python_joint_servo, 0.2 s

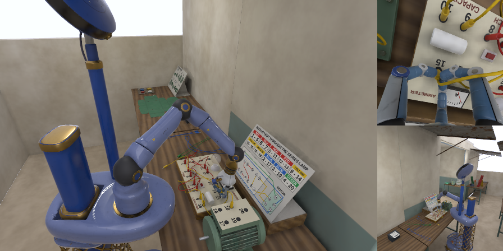R joints -55 58 -45 99 48 59 -111, 450 180 72, -21 -4 -98, -15 99 -1, 6, tips 0 -15 131, 7 4 127, -5 9 129. Torso joints 585. Base. Camera 310 -622 909, -3 88 -48, 100 4 1
arm.servo_j([-0.964, 1.018, -0.789, 1.724, 0.840, 1.033, -1.933])
arm.gripper.move(0.006)
arm.move_thumb(0.000, -0.015, 0.131)
arm.move_index(0.007, 0.004, 0.127)
arm.move_middle(-0.005, 0.009, 0.129)
torso.move(0.585)
base.move(0.000, 0.000, 0.000)

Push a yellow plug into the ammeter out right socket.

arm.servo_j([-1.028, 0.940, -0.790, 1.875, 0.925, 0.814, -2.007])
arm.gripper.move(0.000)
arm.move_thumb(0.000, -0.006, 0.127)
arm.move_index(0.002, 0.001, 0.125)
arm.move_middle(-0.001, 0.001, 0.125)
